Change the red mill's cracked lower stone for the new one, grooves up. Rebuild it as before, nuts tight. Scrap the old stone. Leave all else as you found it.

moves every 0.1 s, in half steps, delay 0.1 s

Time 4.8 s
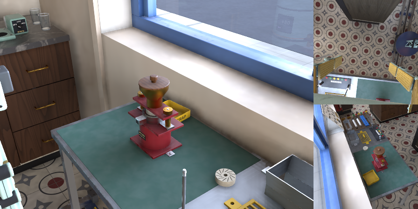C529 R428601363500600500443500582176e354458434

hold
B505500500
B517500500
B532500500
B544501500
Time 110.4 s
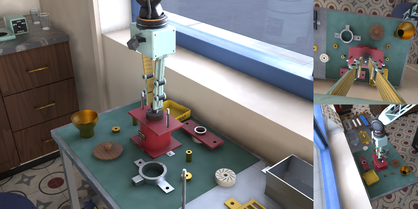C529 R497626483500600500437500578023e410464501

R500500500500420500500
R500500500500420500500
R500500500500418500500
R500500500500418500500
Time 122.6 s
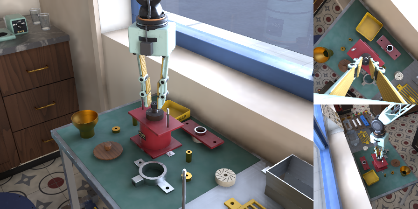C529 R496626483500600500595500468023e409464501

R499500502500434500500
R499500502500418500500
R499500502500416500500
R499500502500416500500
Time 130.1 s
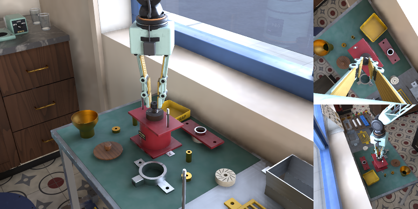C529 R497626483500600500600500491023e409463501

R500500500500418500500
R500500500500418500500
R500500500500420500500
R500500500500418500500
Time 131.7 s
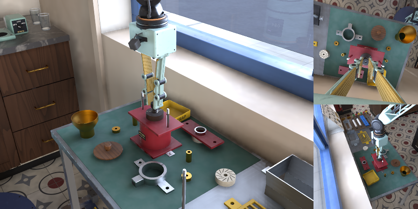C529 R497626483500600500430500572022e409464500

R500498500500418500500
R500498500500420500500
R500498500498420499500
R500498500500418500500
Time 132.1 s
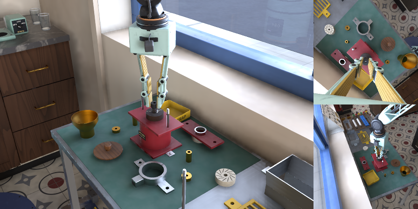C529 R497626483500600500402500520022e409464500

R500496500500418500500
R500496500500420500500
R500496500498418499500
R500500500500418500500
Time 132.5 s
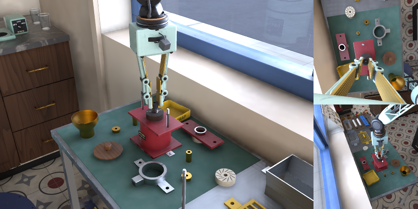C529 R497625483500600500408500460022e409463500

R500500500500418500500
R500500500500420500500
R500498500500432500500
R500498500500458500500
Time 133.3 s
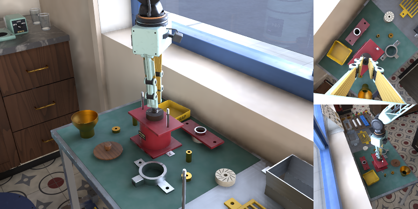C529 R497625483500600500466500406022e409463501

R500486500
R497474496500502500500
R488474484500504500500
R476490469500508500500
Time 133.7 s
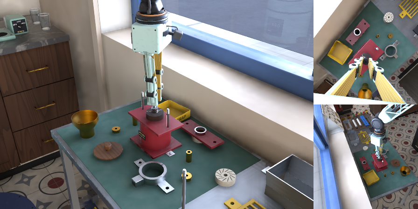C529 R496622483500600500465500406022e407462501

R457512445502514501500
R443528425502520501500
R436546412500522500500
R434554413499524502500
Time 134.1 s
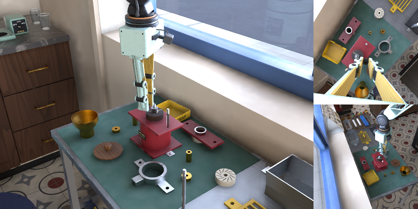C529 R488624472500600501456501410022e404460494

R434562416497524501500
R440568419496524503500
R443576425496524503500
R448584433497522501500
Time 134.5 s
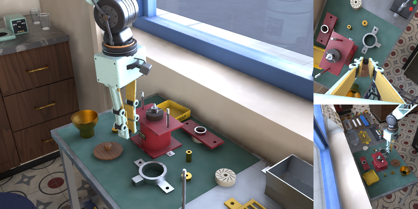C529 R475636454501600501441501419022e403462481

R462586449497520501500
R475582466497518501500
R490566485
R497546496497504501500
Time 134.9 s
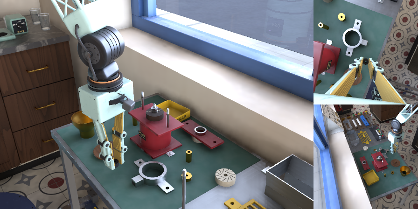C529 R466654442500600501429501429022e407471470

R501526503
R499514502498500499512
R499506502
hold
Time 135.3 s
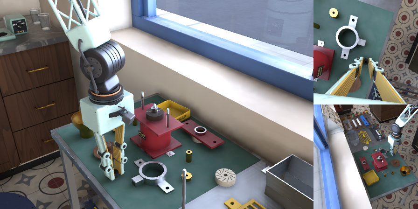C529 R466661442500600500428500431022e410476469

hold
hold
hold
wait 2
R500480500
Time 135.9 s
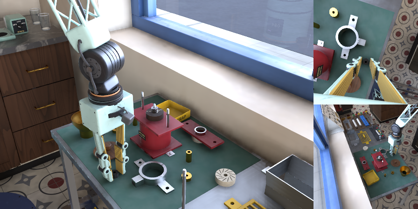C529 R466661442500600500428500430034e411476469

R503454504500498500500
R513420518500496500500
R526402535500494500500
R541398554499492502500
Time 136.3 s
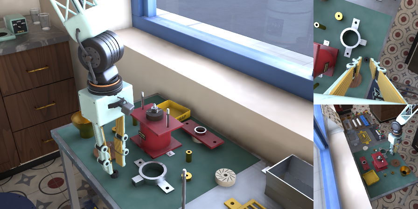C529 R467652443501600500429501429034e406470472

R554404568501492503500
R561414579501492503500
R563420585502490501500
R568430592502490501500
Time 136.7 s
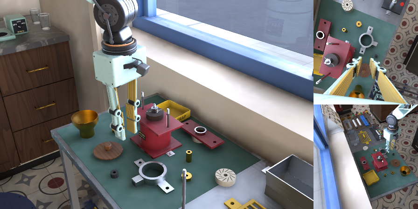C529 R477631457500600499433499426034e402460485

R572442592503492499500
R566466587503492499500
R553492573503494499500
R539526549503494499500
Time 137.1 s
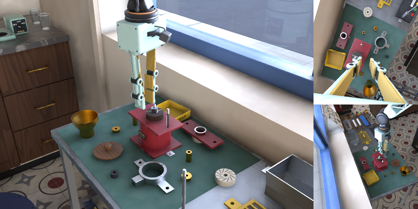C529 R491619476500600499438499422034e403459498

R521546528
R509554509
R501546503
R501528498
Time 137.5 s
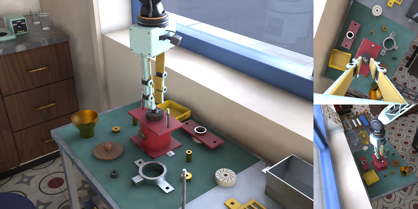C529 R496627483499600499440499420034e410464501

R500512500501500498466
R500502500
hold
hold
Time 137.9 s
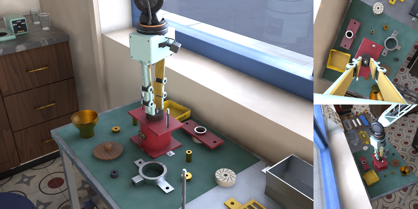C529 R496630483500600500440500420034e412466500

hold
hold
hold
hold
R500482500
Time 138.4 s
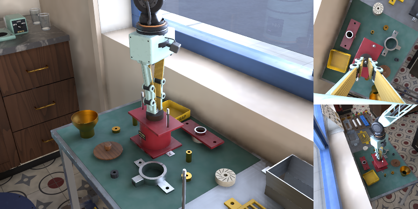C529 R496630483500600500440500420018e411466500

R500460500
R498436504
R492430510
R479438530
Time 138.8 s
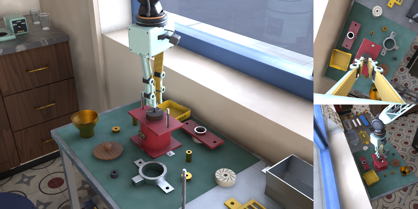C529 R496623483501600500440500420018e408462501

R463458550
R445488575
R434512591
R429540596
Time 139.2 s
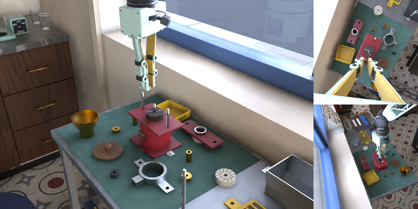C529 R489614493501600500440500420018e399453507

R433560589
R440580579
R448592569
R459604557
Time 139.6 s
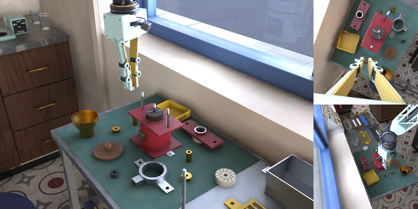C529 R475625512501600499440499420018e397451517

R469610544
R480610528
R488598514
R495572504
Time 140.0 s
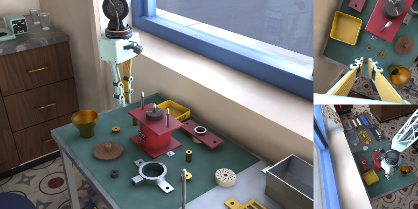C529 R468649522500600499440499420018e409461523

R497548501
R498526499
R500514500500500500515
hold
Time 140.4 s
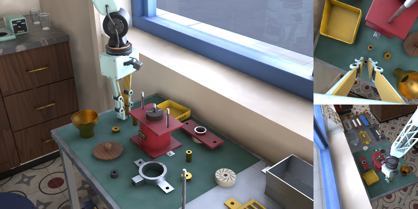C529 R467660522500600500440500420018e417469522

R500502500
hold
R500500500
hold
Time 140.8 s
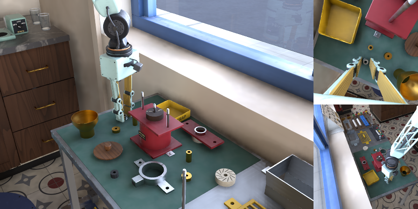C529 R467661522500600500440500420034e418470522

hold
hold
R500480500
R501458498501500498536
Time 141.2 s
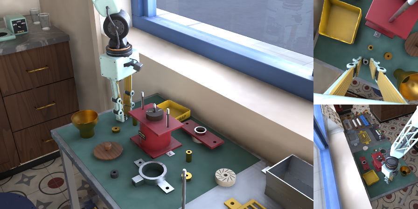C529 R467661522499600500440500420034e418469522

R509426489
R519410474
R536404451499500502500
R550414434
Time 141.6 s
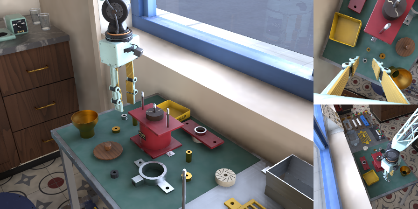C529 R470645518501600500440501420062e409461521

R561428419
R565440410
R571454404
R573466405
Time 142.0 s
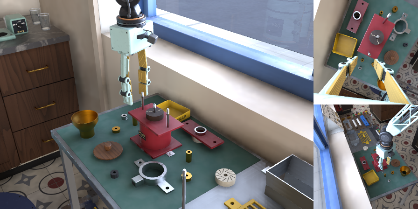C529 R482629501500600501440500420070e404457512

R563482414
R554498427
R537516450
R519530474
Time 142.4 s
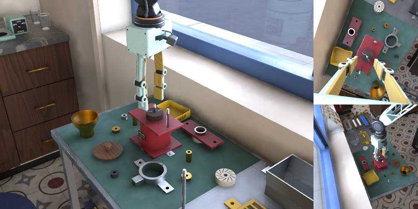C529 R495626485499600501440500420070e409462502

R508538490
R502540496
R500528500
R500510500498500499460
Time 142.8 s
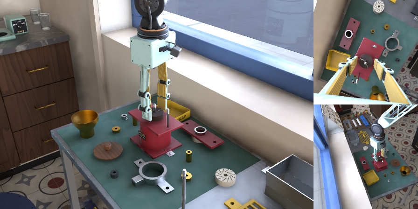C529 R497634483499600500440500420070e413467500

R500502500500500500460
R500502500500500500460
hold
R500500500500500500460
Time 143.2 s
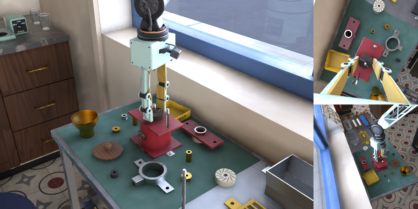C529 R496635483500600500440500420054e414468500

R500500500500500500490
R500500500500500500490
R500500500500500500490
hold
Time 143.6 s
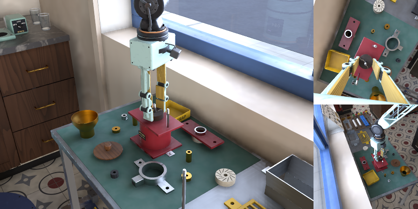C529 R496635483500600500440500420054e414468500

hold
hold
hold
R500482500
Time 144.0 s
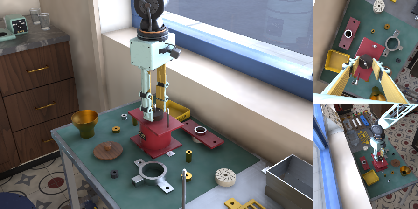C529 R497635483500600500440500420053e414468500

R500462500
R499438502
R501428503500502500500
R502430508500520500500
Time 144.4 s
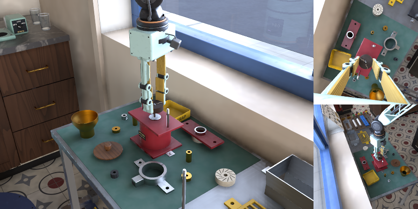C529 R497626483500600500440500420053e410464500

R507442520500540500500
R514468542500554500500
R520490563500562500500
R525512575500566500500
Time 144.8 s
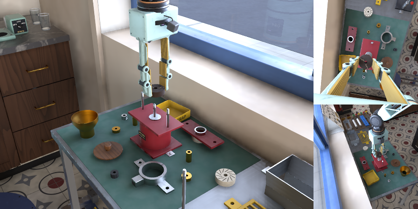C529 R498615489500600500418500443053e405459504

R525528575500570500500
R524540573500572500500
R520546571503572499500
R521552566504572497500
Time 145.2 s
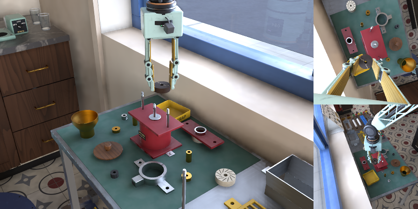C529 R503622505499600499400499491053e411463513

R520556563502574496500
R518562558501572498500
R515566552501572498500
R514572542501572498500
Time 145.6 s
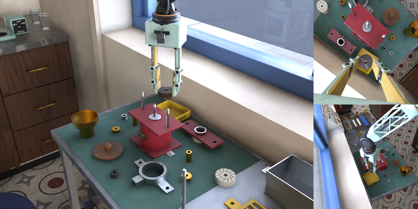C529 R507634518499600499410500544053e419471520

R509570533501566498500
R506560517502548496500
R501544507502526496500
R499522502503510499500
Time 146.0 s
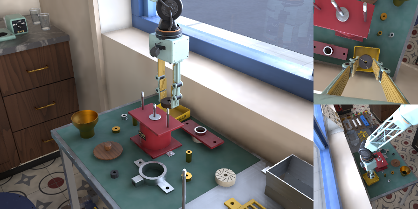C529 R509649524500600499436500577053e426479524

R500508500
R500502500500500500500
R500500500
R500498500
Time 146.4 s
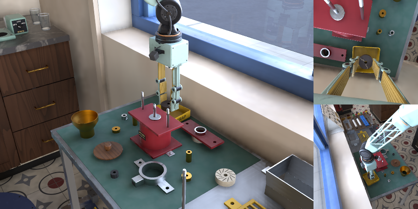C529 R509651524500600500438500578053e427481524

hold
hold
hold
R500516500
R500532500
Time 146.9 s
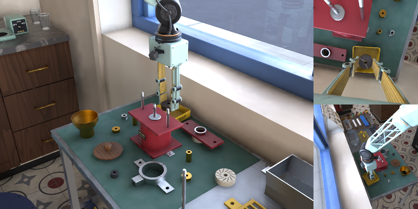C529 R509651524500600500438500578053e427481524

R502540501
R500534500
R500524500
R500514500500500500513
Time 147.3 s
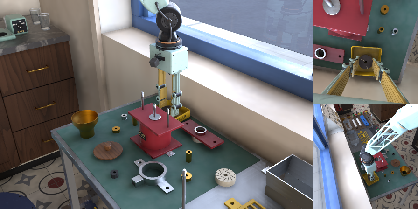C529 R509658524500600500438500578053e431485524

R500504500
R500502500
hold
hold
